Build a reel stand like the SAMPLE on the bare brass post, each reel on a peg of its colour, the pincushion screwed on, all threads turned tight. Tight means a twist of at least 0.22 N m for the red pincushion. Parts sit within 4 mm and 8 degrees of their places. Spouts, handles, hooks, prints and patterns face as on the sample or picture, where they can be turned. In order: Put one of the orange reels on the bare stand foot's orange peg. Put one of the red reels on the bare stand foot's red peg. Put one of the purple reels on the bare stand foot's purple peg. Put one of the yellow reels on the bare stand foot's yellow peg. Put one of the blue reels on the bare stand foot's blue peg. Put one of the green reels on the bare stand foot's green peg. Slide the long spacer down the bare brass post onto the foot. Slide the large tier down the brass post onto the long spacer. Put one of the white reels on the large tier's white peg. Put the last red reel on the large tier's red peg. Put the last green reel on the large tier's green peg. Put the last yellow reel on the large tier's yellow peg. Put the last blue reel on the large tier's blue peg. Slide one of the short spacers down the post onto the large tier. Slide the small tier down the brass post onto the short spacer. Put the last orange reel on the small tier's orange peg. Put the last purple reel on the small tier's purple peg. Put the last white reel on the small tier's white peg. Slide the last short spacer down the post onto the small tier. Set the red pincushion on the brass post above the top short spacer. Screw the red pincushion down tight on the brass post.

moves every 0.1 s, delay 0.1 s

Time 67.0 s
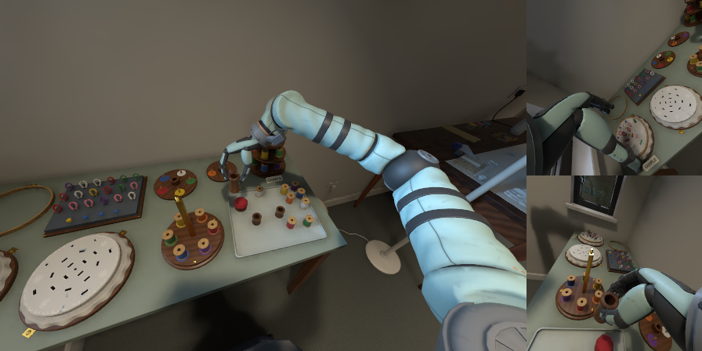C545 R488575324493591459402500517021t513521604i520556605m505555605e581550312 L380541240500600499533499406080t513510603i518411604m503410605e383538158 E480531

R465470476500489500500
R463475475500490501500
R462483474499491501500e460488503
R465490475500493500500e463492500
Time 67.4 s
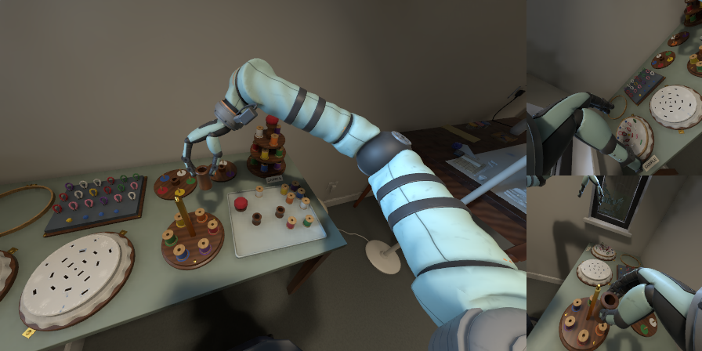C545 R472563314500591458400500500021t513521604i520556605m505555605e563544315 L380541240500600499533499406080t513510603i518411604m503410605e383538158 E480531

R476495482500495500500e473498499
R488498490500497501500
R497500496
hold
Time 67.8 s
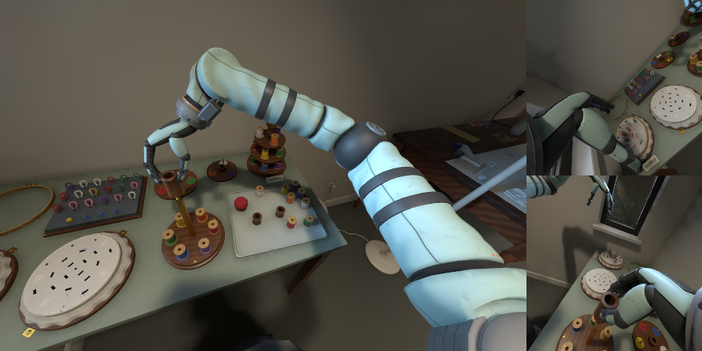C545 R461560306504591458400501492021t513521604i520556605m505555605e552541315 L380541240500600499533499406080t513510603i518411604m503410605e383538158 E480531

hold
hold
hold
R502500500500500501500
